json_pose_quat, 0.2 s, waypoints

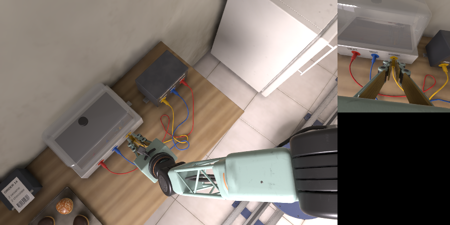R 830 569 60, 67 0 -74, 0 -100 0, 12. Camera 613 584 1085, 18 -19 -97, -73 -68 0
{"arm": {"position": [0.830, 0.569, 0.060], "rotation": [0.001, 0.933, -0.002, 0.360], "gripper": 0.012}}

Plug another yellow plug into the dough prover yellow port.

{"arm": {"position": [0.838, 0.570, 0.059], "rotation": [-0.001, 0.931, -0.002, 0.365], "gripper": 0.000}}
